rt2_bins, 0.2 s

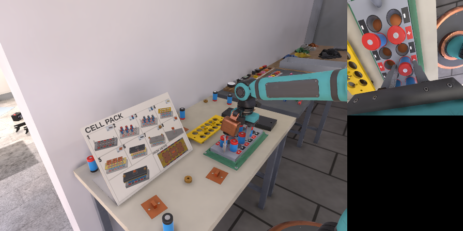R 465 -196 74, 0 0 -100, -98 18 0, 40. Base. Camera 284 624 605, 50 -73 -46, -84 -54 -5

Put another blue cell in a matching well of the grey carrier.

0 128 128 140 128 128 128 148 128 128 128
